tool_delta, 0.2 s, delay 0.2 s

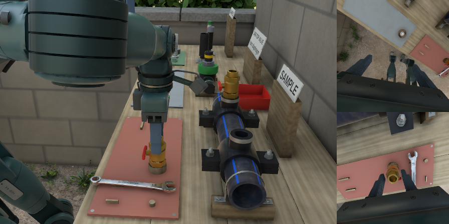R -20 342 585, 1 100 0, -6 0 -100, 45. L -122 150 989, 0 100 0, 30 0 -95, 110. Base. Camera 413, 0 42 91, 100 -1 0

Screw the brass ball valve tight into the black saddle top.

R500500500500500500476 L500500500 B500500500
